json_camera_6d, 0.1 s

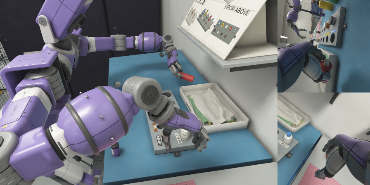R 122 143 552, 8 85 52, 98 -15 9, 63, tips 15 8 124, 21 86 125, 4 85 125, -12 86 122. L 236 -100 1109, 63 78 4, 44 -40 80, 29, tips 16 -22 124, 24 -66 126, 7 -67 125, -11 -43 56. Base. Camera 597, -8 -85 -52
{"right": {"position": [0.122, 0.143, 0.552], "rotation": [-0.155, -0.505, 0.849, 0.985, -0.147, 0.092], "gripper": 0.063, "thumb": [0.015, 0.008, 0.124], "index": [0.021, 0.086, 0.125], "middle": [0.004, 0.085, 0.125], "ring": [-0.012, 0.086, 0.122]}, "left": {"position": [0.236, -0.100, 1.109], "rotation": [-0.638, 0.485, 0.598, 0.445, -0.402, 0.800], "gripper": 0.029, "thumb": [0.016, -0.022, 0.124], "index": [0.024, -0.066, 0.126], "middle": [0.007, -0.067, 0.125], "ring": [-0.011, -0.043, 0.056]}, "base": [0.000, 0.000, 0.000]}

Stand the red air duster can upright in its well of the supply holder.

{"right": {"position": [0.122, 0.143, 0.553], "rotation": [-0.155, -0.505, 0.849, 0.985, -0.147, 0.092], "gripper": 0.063, "thumb": [0.015, 0.008, 0.124], "index": [0.021, 0.086, 0.125], "middle": [0.004, 0.086, 0.125], "ring": [-0.012, 0.086, 0.122]}, "left": {"position": [0.229, -0.101, 1.094], "rotation": [-0.748, 0.459, 0.479, 0.342, -0.352, 0.871], "gripper": 0.015, "thumb": [0.016, -0.039, 0.120], "index": [0.022, -0.058, 0.124], "middle": [0.006, -0.061, 0.122], "ring": [-0.011, -0.043, 0.056]}, "base": [0.000, 0.000, 0.000]}
